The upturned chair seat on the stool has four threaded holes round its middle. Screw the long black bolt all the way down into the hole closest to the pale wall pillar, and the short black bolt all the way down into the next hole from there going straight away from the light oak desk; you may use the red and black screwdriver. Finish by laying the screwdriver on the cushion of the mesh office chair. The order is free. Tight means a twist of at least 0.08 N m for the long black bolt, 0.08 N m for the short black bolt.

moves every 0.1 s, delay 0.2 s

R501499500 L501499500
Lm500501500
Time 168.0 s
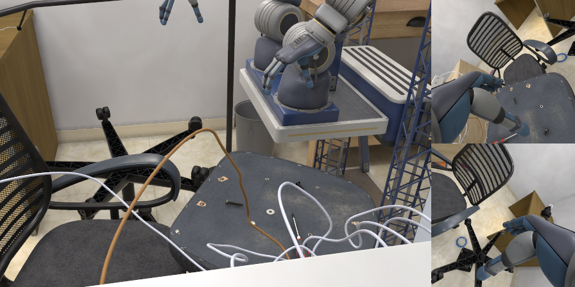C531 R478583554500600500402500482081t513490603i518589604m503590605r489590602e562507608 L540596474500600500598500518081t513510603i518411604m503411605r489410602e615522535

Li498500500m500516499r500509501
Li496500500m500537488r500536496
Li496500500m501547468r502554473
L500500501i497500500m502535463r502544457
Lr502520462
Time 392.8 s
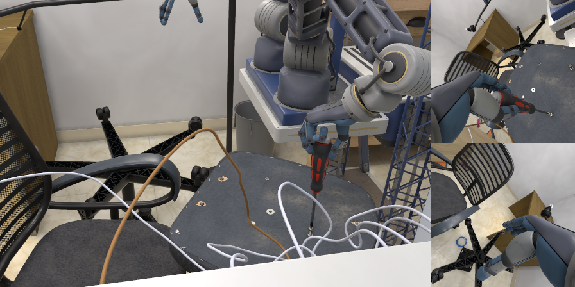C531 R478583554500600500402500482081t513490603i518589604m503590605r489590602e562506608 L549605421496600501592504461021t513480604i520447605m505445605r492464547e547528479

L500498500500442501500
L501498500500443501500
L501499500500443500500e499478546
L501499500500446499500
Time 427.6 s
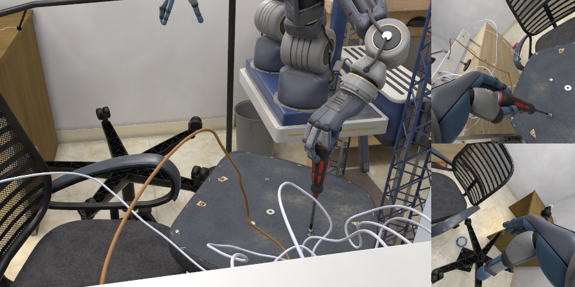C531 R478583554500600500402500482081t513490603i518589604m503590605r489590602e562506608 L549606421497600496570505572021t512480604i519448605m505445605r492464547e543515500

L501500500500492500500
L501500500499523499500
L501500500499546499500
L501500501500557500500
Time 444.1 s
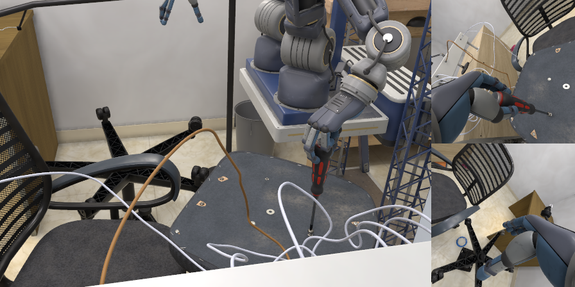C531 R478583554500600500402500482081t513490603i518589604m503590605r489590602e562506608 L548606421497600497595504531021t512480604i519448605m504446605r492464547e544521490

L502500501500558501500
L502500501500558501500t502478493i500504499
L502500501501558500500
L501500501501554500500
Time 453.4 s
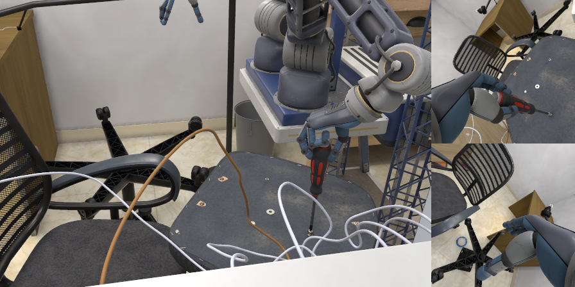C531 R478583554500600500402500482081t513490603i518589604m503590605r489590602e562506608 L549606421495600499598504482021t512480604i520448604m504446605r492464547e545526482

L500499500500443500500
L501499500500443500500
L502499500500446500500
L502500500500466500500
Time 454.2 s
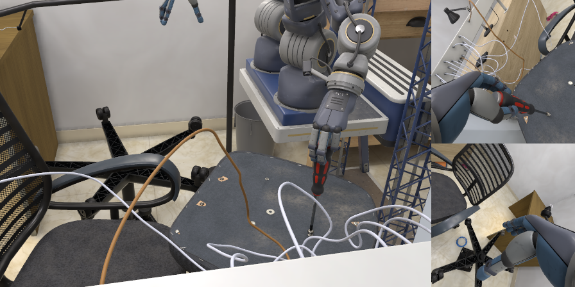C531 R478583554500600500402500482081t513490603i518589604m503590605r489590602e562506608 L549607421498600495551505586021t512480604i520448604m504446605r492464547e541515503

L501500501500559500500
L501500502500559500500
L502500502501558500500
L502500501501558500500
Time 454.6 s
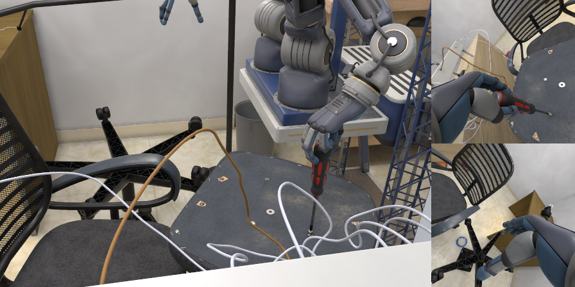C531 R478583554500600500402500482081t513490603i518589604m503590605r489590602e562506608 L549607421496600497598504520021t512480604i520448604m504446605r492464547e544524486

L502500501501558501500t501478493i498505499
L501500501501558501500
L501500501500554500500
L501499500500533500500
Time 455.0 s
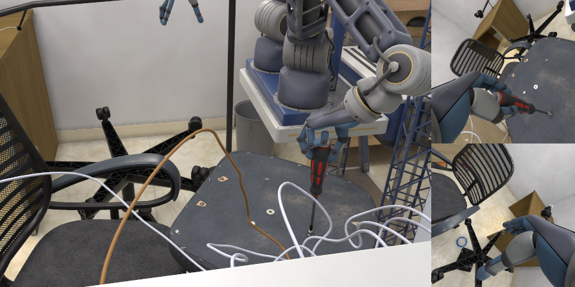C531 R478583554500600500402500482081t513490603i518589604m503590605r489590602e562506608 L549607422496600502578505438021t512480604i519448605m504446605r492464547e545535473

L500498500500508500500
L500498501500478500500
L500498501499454500500
L501498500499443500500
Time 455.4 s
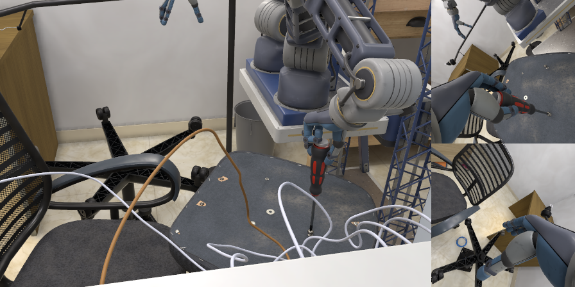C531 R478583554500600500402500482081t513490603i518589604m503590605r489590602e562506608 L549607422497600503552505415021t512480604i519448605m504446605r492464547e544537471

L500498500500442501500
L500498500500442501500
L500498500500442500500
L500498500500442500500
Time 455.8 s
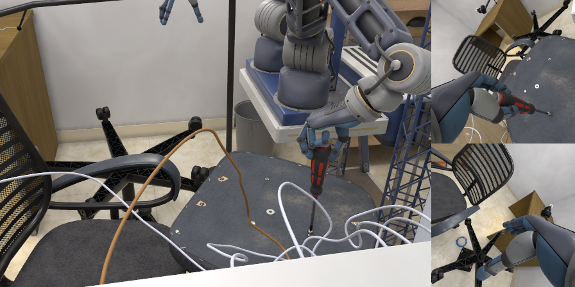C531 R478583554500600500402500482081t513490603i518589604m503590605r489590602e562506608 L549607421495600500598505482021t512480604i519448605m504446605r492464547e545526482

L500499500500442500500
L501499500499443500500
L502499500499447500500
L502500500500466500500
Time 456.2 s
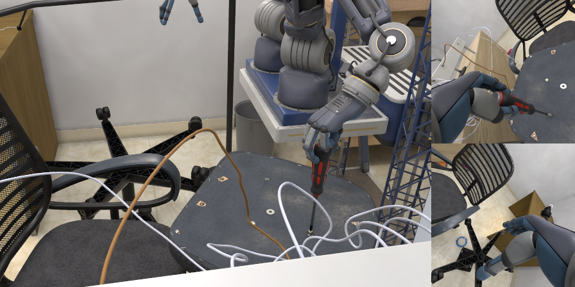C531 R478583554500600500402500482081t513490603i518589604m503590605r489590602e562506608 L548606421497600496577505564021t512480604i519448605m504446605r492464547e542516500

L501501500500492499500
L500500500500523499500
L500500500500547499500
L502500500500557500500
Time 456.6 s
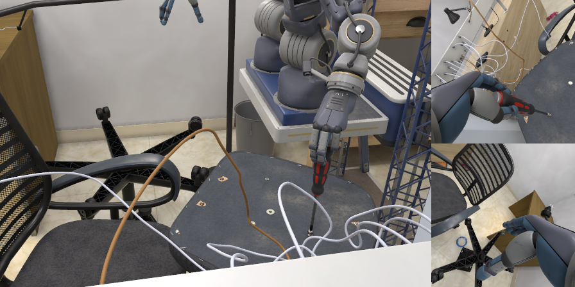C531 R478583554500600500402500482081t513490603i518589604m503590605r489590602e562506608 L549607421498600495551505586021t512480604i519448605m504446605r492464547e541515503

L501500501500559500500
L501500502500559500500
L502500502500558501500
L502500501501558501500t499478493
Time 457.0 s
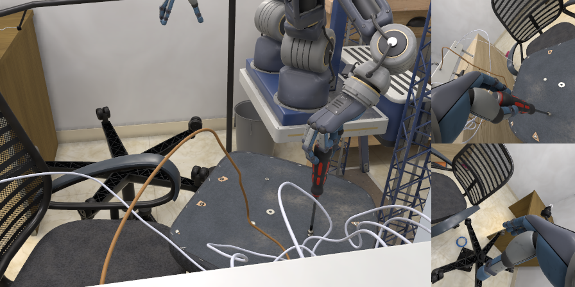C531 R478583554500600500402500482081t513490603i518589604m503590605r489590602e562506608 L548607421497600497598504520021t512480604i519448605m504446605r492464547e544524485

L502500501501558500500
L502500501500558500500
L501500501500554500500
L501500500500533500500
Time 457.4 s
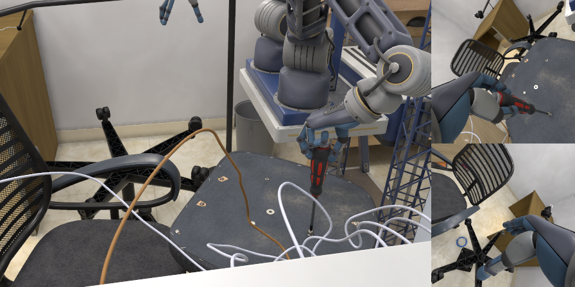C531 R478583554500600500402500482081t513490603i518589604m503590605r489590602e562506608 L549607422496600502578504438021t512480604i519448605m504446605r492464547e545535473

L500500500500511500500
hold
L500500501500500500500
hold
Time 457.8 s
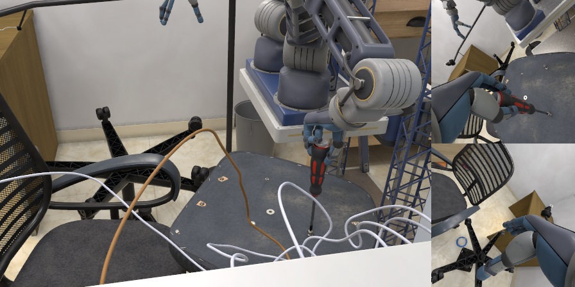C531 R478583554500600500402500482081t513490603i518589604m503590605r489590602e562506608 L549607422497600504547505412021t512480604i519448605m504446605r492464547e543538470

L501499500
L501498500500496500500
L500498501500476500500
L500498501499454500500
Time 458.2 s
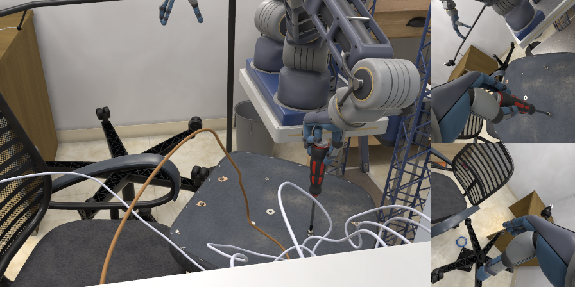C531 R478583554500600500402500482081t513490603i518589604m503590605r489590602e562506608 L549607422497600504549505413021t511480604i519448605m504445605r492464547e543538470

L500498500499444501500
L500498500500442501500
L500498500500442500500
L500498500500442500500
